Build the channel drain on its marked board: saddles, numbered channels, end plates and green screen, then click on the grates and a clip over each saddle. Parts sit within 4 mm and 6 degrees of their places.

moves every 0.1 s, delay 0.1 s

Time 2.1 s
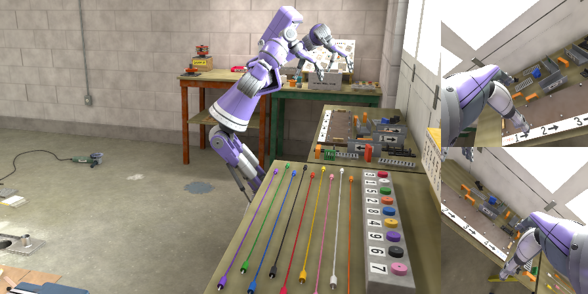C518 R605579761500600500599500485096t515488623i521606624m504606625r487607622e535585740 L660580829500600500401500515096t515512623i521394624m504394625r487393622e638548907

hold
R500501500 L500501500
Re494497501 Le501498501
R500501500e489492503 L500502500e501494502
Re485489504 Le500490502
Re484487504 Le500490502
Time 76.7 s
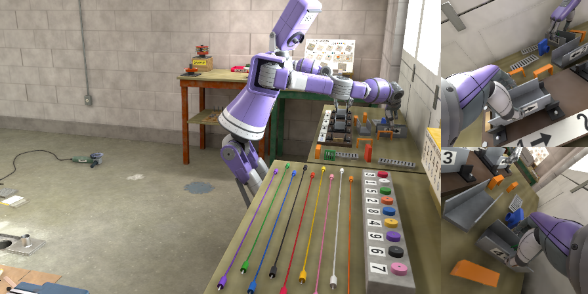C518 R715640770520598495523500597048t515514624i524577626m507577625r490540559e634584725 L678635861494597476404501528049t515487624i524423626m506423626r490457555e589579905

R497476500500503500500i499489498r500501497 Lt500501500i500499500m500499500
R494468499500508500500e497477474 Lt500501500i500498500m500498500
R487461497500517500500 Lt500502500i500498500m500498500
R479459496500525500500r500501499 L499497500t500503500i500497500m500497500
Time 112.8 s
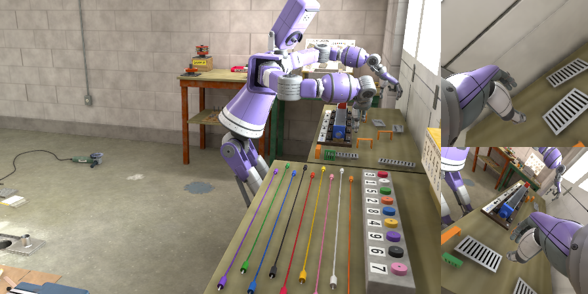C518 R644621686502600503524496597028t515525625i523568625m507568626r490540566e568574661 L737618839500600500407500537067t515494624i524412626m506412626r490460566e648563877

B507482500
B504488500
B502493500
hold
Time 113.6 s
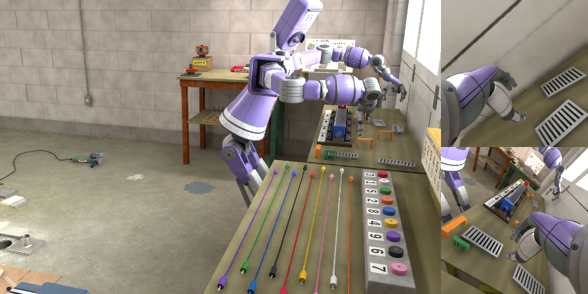C518 R644621679501600503524496597028t515525625i523568625m507568626r490540566e567574655 L738619832500600500407500537067t515494624i524412626m506412626r490460566e648563871

R457501504t500503499i500499500m500498499r499500500 L496499455
R450504506499501501500t500499500i500499500m500499500r500500501 L495501449e513492478
R451515507499502502500t500497501r500500501 L495509445e515493473
R459526506499502501500 L496519448
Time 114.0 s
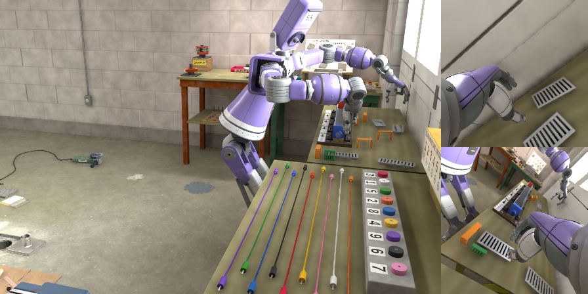C518 R626622681501600501526499597023t515529624i523566625m507566625r490540566e548573655 L736619813500600500407500537067t515494624i524412626m506412626r490460566e653560862

R474533503499501501500 L497535459
R488531501 L499543472
R496520501 L500544486
L500536494e506514490
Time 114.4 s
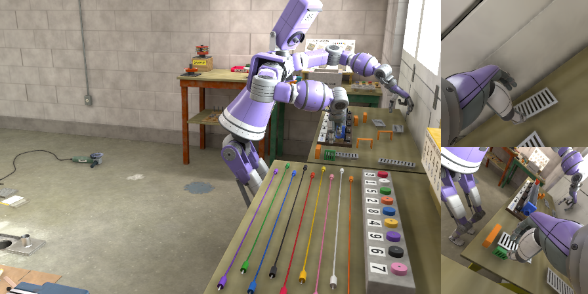C518 R617635682500600500527500596023t515527624i523566625m507566625r490540566e542574656 L735633797500600500407500537067t515494624i524412626m506412626r490460566e658566853

R500500500 L499521498
hold
hold
hold
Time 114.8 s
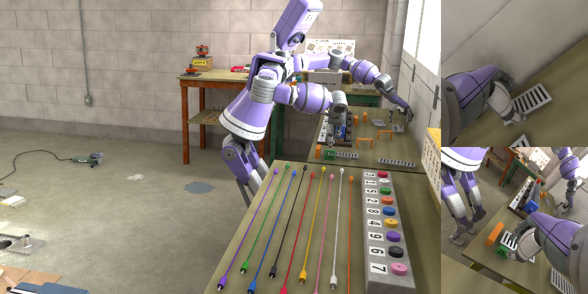C518 R616635682500600500527500596023t515527624i523566625m507566625r490540566e541574656 L735641796500600500407500537067t515494624i524412626m506412626r490460566e659568852

hold
hold
L500500500
R500500499
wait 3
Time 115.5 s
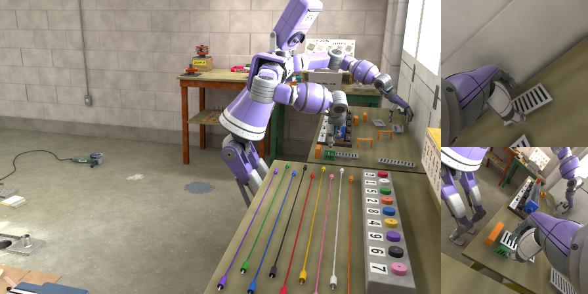C518 R616635682500600500527500596023t515527624i523566625m507566625r490540566e542574656 L735641796500600500407500537067t515494624i524412626m506412626r490460566e659568852

R500509500
R500517499
R500519499
R500517500t500503500i500498500m500497500
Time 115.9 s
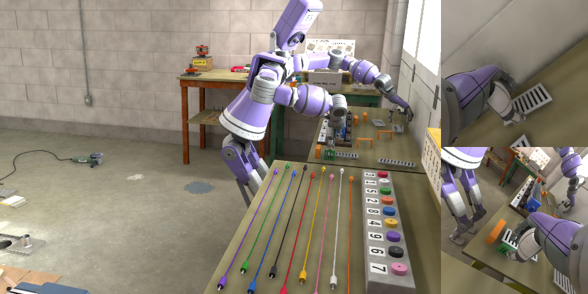C518 R616641682500600500527500596023t515527624i523566625m507566625r490540566e543575655 L735641796500600500407500537067t515494624i524412626m506412626r490460566e659568852

R500512500t500505500i500496500m500495500
R500507500t500505500m500495500
R500503500t500505500i500496500m500495500
Rt500504500i500496500m500495500
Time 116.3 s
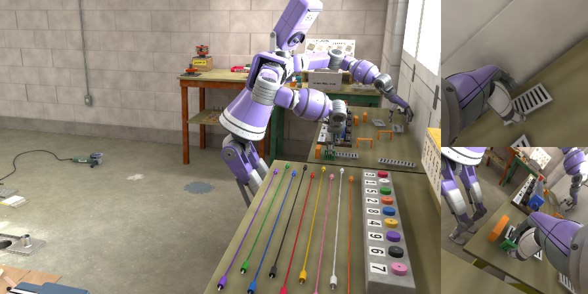C518 R616644682500600500528500596013t515533624i523562625m507560625r490540566e543575655 L735641796500600500407500537067t515494624i524412626m506412626r490460566e659568852

Rt500504500i500496500m500495500
Rt500504500i500496500m500495500
Rt500501500i500495500m500497500
R500499500i500499500m500499499
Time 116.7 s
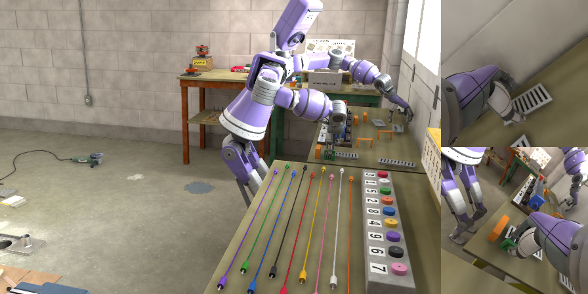C518 R616644682500600500527500596007t515535625i523558626m507556626r490540566e543575655 L735641796500600500407500537067t515494624i524412626m506412626r490460566e659568852

R500493500t500507498i500499499m499497498r500500499
R500484501t501513496i499497499m499495498r500500497
R501475503t501516495i499495498m499494497
R502469506t501514495i499494498m500493497r500500497
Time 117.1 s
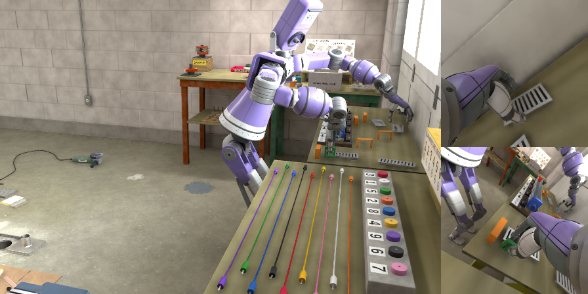C518 R617638682500600500527500596005t516537624i523558626m506556626r490540564e542574656 L735641796500600500407500537067t515494624i524412626m506412626r490460566e659568852

R506463514500501500500i499493497m500492496r500500497
R510459523r500500497
R514464533r500500497
R517470541
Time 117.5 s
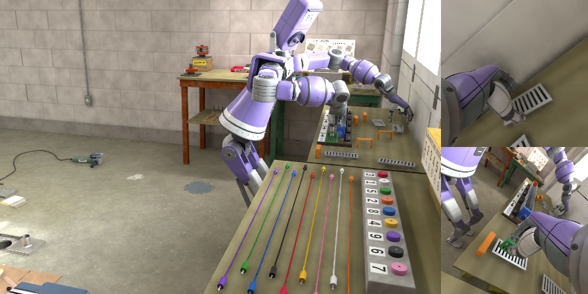C518 R620623691500600500528500596005t516537624i523557625m507556625r490540561e545573655 L735641796500600500407500537067t515494624i524412626m506412626r490460566e659568852

R518479546r500501497e530497496
R519486548501501500500e535495498
R520492549
R520497549r500501498
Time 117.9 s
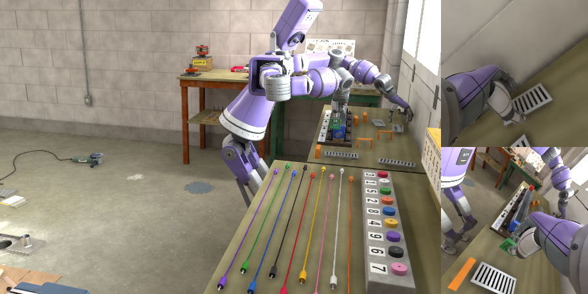C518 R628616711500600500529500596005t516537624i523557625m507556625r490541558e559572654 L735641796500600500407500537067t515494624i524412626m506412626r490460566e659568852

R520499551
R520499550
R520500550500501500500r500501499
R520501549e549496515
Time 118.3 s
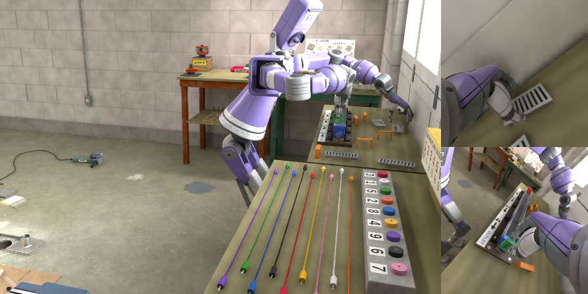C518 R636616732499600500529501596005t516537624i523557625m507556625r490542556e579572657 L735641796500600500407500537067t515494624i524412626m506412626r490460566e659568852

R519503547e546495517
R517505543
R513513532
R508516518
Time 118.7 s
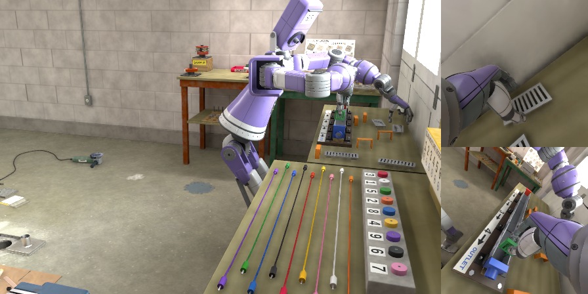C518 R644618749499600499530501595005t516537624i523557625m507556625r490543556e597571665 L735641796500600500407500537067t515494624i524412626m506412626r490460566e659568852

R503513507 L500500499
hold
R500501500
hold
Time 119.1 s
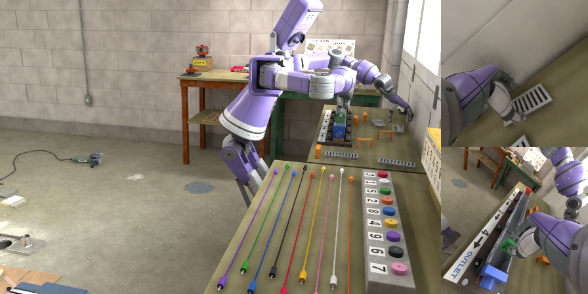C518 R644622751500600500530500595005t516537624i523557625m507556625r490543556e599573666 L735641796500600500407500537067t515494624i524412626m506412626r490460566e659568852

R500500500501500499500
R499501498502496498500
R499502497503493497500
R499504498502494498500
R500506499
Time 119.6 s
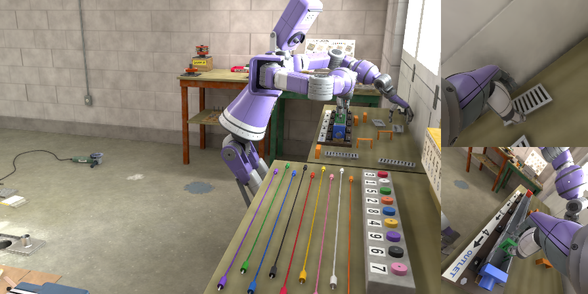C518 R644622751503600503524497597005t516537624i523557625m507556625r490543556e597575665 L735641796500600500407500537067t515494624i524412626m506412626r490460566e659568852

R500507500
R500506500
R500504500
hold
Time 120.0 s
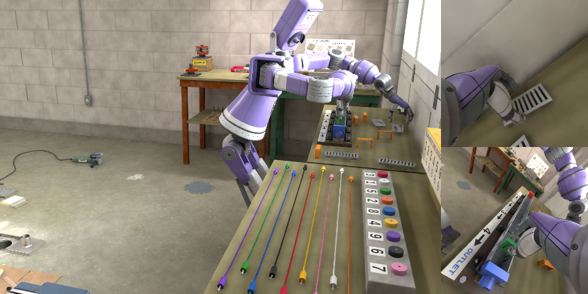C518 R644625751502600503523497597005t516537624i523557625m507556625r490543556e597576665 L735641796500600500407500537067t515494624i524412626m506412626r490460566e659568852

hold
hold
R500501500500499500500
R500503500
R500505500
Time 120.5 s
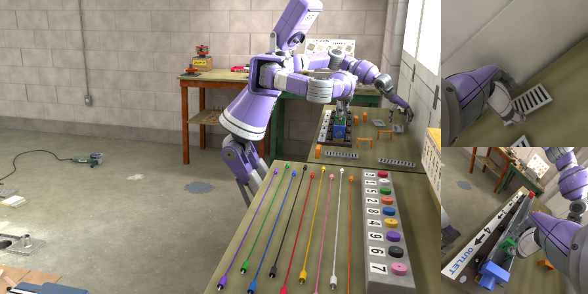C518 R644626751502600503522497597005t516537624i523557625m507556625r490543556e597577665 L735641796500600500407500537067t515494624i524412626m506412626r490460566e659568852

R500507500
R500505500
hold
hold
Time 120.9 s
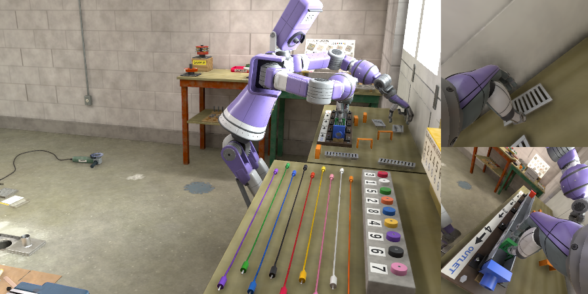C518 R644627751503600503522497597005t516537624i523557625m507556625r490543556e597578665 L735641796500600500407500537067t515494624i524412626m506412626r490460566e659568852

R500506500 L500508500
R500513500500499500500 L500516500
R500518500e501505501 L499520500
R500519500 L499518499t500497500i500502500m500503500
R500516500 L500513499t500495500i500504500m500505500
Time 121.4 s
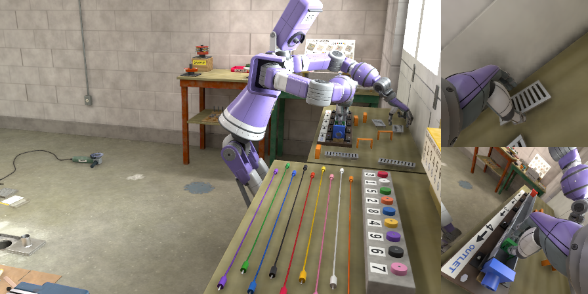C518 R644633751502600503521497598005t516537624i523557625m507556625r490543556e597580666 L735647796500600500407500537067t515494624i524412626m506412626r490460566e659571850

R500513500 L500507500i500504500m500505500
Lt500496500i500504500m500505500
R500503500 Lt500496500i500505500m500505500
Lt500496500i500505500m500505500
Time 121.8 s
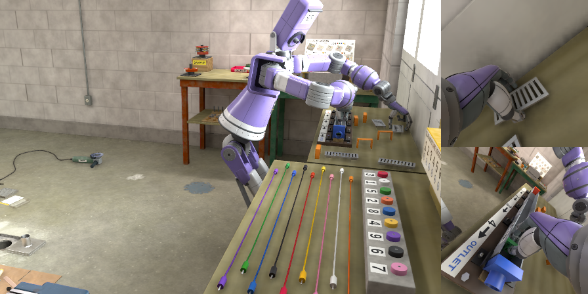C518 R644637751503600503521496598005t516537624i523557625m507556625r490543556e597582666 L735650796500600500407500537057t515489624i524417626m506418626r490460566e660572850

Lt500496500i500505500m500505500
R500501500 Lt500501500i500505500m500501500
Li500505500
Lt500497500i500501500m500502499
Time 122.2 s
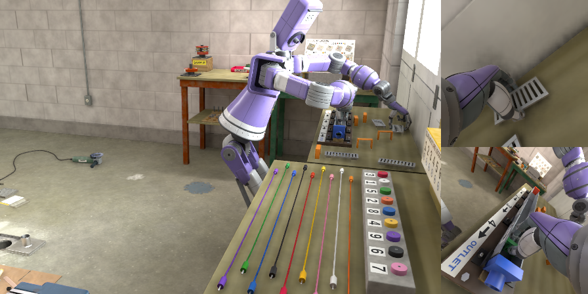C518 R644637751503600503521496598005t516536624i523557625m507555625r490543556e597582666 L735650796500600500407500537052t515489625i524422626m506421626r490460566e660572850

Lt501490499i500502499m500505498r500500498
Rt500510497i499496499m499495498 Lt501482498i499505499m500508498r500500497
R500500500t500503499i500499499m500498499 Lt502473495i499511498m500512497
R500499500t500499500i500501500m500501500 L501499500t502465491i498516497m500517495r500500497
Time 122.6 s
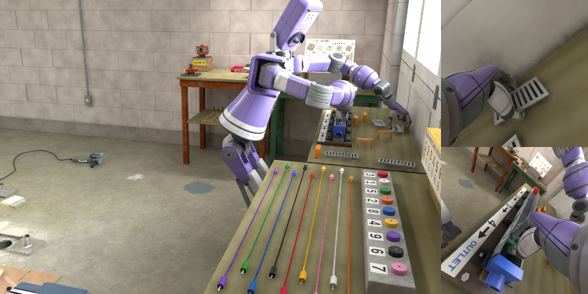C518 R644637751503600503521496598005t516536624i523557625m507556625r490543556e597582666 L735650796500600500407500537049t515486624i524422625m506423625r490460564e660572850

R500499500t500499500i500501500m500501500 L500492500r500500497
Rt500499500i500502500m500502500 L499483501t502465491i498518497m499519495
Rt500498500i500503500m500502500 L497473504r500499497
R500497500t500494500i500506500m500507500r500499502 L493466507e493481515
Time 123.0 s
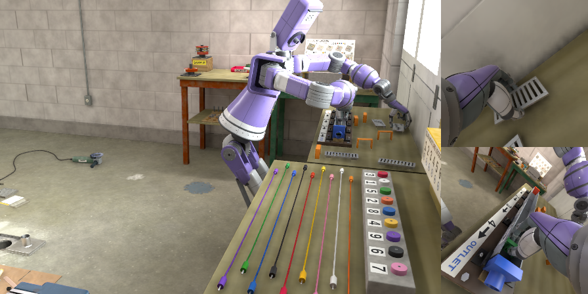C518 R644637751502600503521497598009t516534624i523559625m507558625r490543556e597582666 L735645796500600500407500537047t515485624i523423625m506423625r490460561e659569852

R499487498m500508500r500499505 L485464517e488477524
R499474495m500506500r500499506 L477464526500499501500r500499497
R496465484500501500500r500499505 L470470534500498501500
R493463471499502501500t500498500i500502500m500502500r500499505 L466479538500498500500
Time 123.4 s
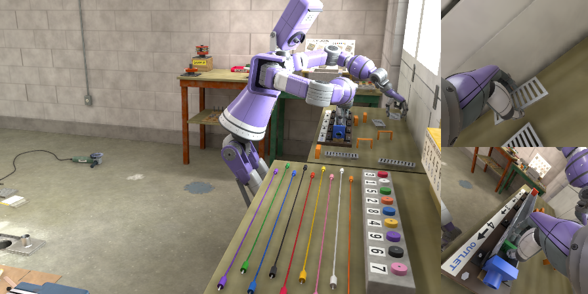C518 R644630749503600503521497598021t515529624i523565625m507565625r490541561e595577664 L728630804500600500407500536047t515486624i523423625m506423625r490458557e651561866

R490472457t500493500i500508500m500507500r500499504 L463489541500498500500r500499499
R489482449499501501500t500487500i500513500m500512500 L462495542
R489492446499501501500t500483500i500516500m500516500e457495485 L462499542501498501500
R489497446499501501500t500483500i500516500m500516500r500500501e458496488 L463499542
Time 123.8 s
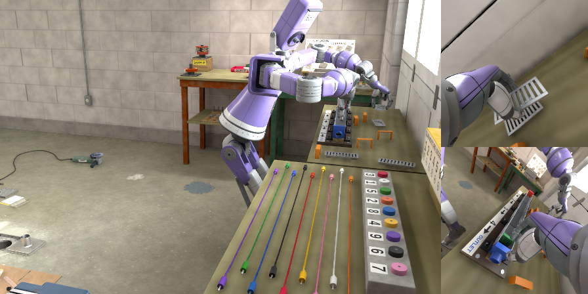C518 R640619731502600502524498597040t515520625i524574625m507574625r490540565e579574657 L713626821501600500406501534047t515486624i523423625m506423625r490457556e635564884

R488502444499502501500e458499491 L462501543500498501500
R488506445e462501494 L462501543
R489514447499501501500 L463500542500499501500
R490522450499501501500 L463501542501498501500
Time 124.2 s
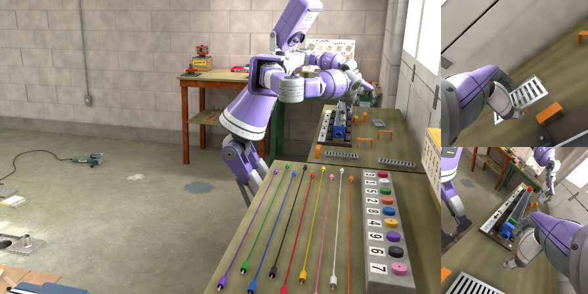C518 R635620708502600502526498597066t515506625i524587625m507587625r490540566e563574654 L697626839501600500405501532047t515486624i523423625m506423625r490457556e614574897

R491532458499501501500 L464500541e446532514
R493540467499501501500 L465501540500498501500e447532509
R496540481 L471500533
R499534491499501500500 L478501525
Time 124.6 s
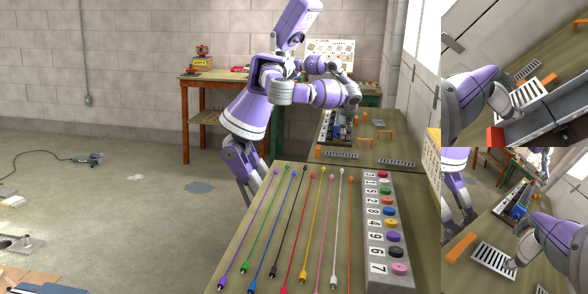C518 R632634692500600501527499596067t515506625i524588625m507587625r490540566e557577654 L682626855501600500404501529047t515486624i523423625m506423625r490457556e593586901

R500520497 L489500514
hold
hold
L500500500
